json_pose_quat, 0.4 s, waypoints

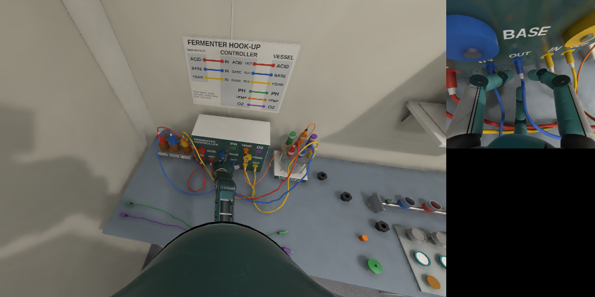R 556 -47 64, 54 -37 -75, -71 -67 -18, 30, tips 0 -23 153, 20 12 152, -20 12 152. Base. Camera 105 -1 815, 61 -1 -79, -1 -100 0
{"arm": {"position": [0.556, -0.047, 0.064], "rotation": [0.055, 0.846, -0.400, 0.348], "gripper": 0.030, "thumb": [0.000, -0.023, 0.153], "index": [0.020, 0.012, 0.152], "middle": [-0.020, 0.012, 0.152]}, "base": [0.000, 0.000, 0.000]}

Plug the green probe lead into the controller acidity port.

{"arm": {"position": [0.548, -0.039, 0.075], "gripper": 0.033, "thumb": [0.000, -0.025, 0.153], "index": [0.021, 0.012, 0.153], "middle": [-0.021, 0.012, 0.152]}}
